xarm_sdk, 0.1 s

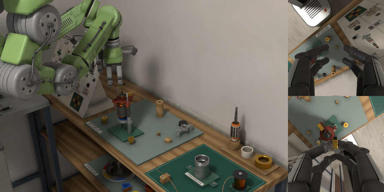R 403 -70 248, 0 0 -100, -53 -85 0, 6, tips 19 -12 146, 18 9 146, -18 6 146, -18 -3 146. L 427 115 242, 0 0 -100, 58 81 0, 33, tips 18 25 146, 18 -24 146, -18 -25 147, -18 24 147. Base. Camera -329 -1300 927, 51 73 -46, 81 -59 -5
right.set_servo_cartesian([402.5, -69.7, 247.6, 179.8, -0.3, -31.9])
right.set_gripper_position(39)
right.move_thumb(18.8, -12.4, 145.7)
right.move_index(18.4, 9.5, 145.6)
right.move_middle(-18.4, 6.5, 145.6)
right.move_ring(-18.4, -3.3, 146.0)
left.set_servo_cartesian([427.2, 114.6, 241.8, -179.9, 0.3, 144.4])
left.set_gripper_position(221)
left.move_thumb(18.2, 24.6, 146.2)
left.move_index(18.4, -24.2, 146.2)
left.move_middle(-18.4, -24.6, 146.7)
left.move_ring(-18.4, 24.3, 146.5)
base.move(0.0, 0.0, 0.0)

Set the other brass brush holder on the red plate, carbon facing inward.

right.set_servo_cartesian([395.6, -60.2, 239.8, 179.8, -0.2, -12.9])
right.set_gripper_position(0)
right.move_thumb(18.7, 6.5, 136.2)
right.move_index(18.4, -17.4, 130.9)
right.move_middle(-18.4, -19.9, 129.2)
right.move_ring(-18.4, 24.3, 128.5)
left.set_servo_cartesian([427.1, 114.6, 241.7, -180.0, 0.3, 144.4])
left.move_thumb(18.2, 25.3, 146.2)
left.move_index(18.4, -24.7, 146.3)
left.move_middle(-18.4, -24.0, 146.6)
left.move_ring(-18.4, 23.6, 146.0)
base.move(-0.2, 0.0, 0.0)
